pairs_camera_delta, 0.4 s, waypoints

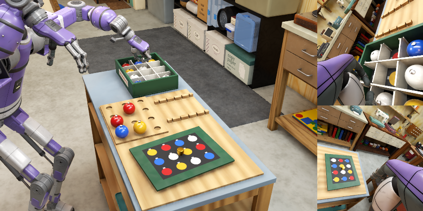R -269 -122 992, 2 85 53, 96 13 -26, 96, tips 15 -12 123, 21 106 124, 4 106 125, -13 107 122. L -81 -226 1726, 13 71 69, -91 -20 37, 5, tips 17 -32 106, 18 -62 108, 7 -43 73, -10 -40 66. Base. Camera 825, -2 -85 -53

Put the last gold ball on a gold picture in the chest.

R: position x=+0 y=+0 z=+0 | L: position x=+1 y=+69 z=-134 rotation rx=+0.0 ry=+0.1 rz=-0.2 thumb thumb_x=+0 thumb_y=+1 thumb_z=+0 index index_x=+0 index_y=+0 index_z=+0 middle middle_x=+0 middle_y=+0 middle_z=+1 ring ring_x=+0 ring_y=+0 ring_z=+0 | base forward=+0 left=+0 turn_left=+0.0
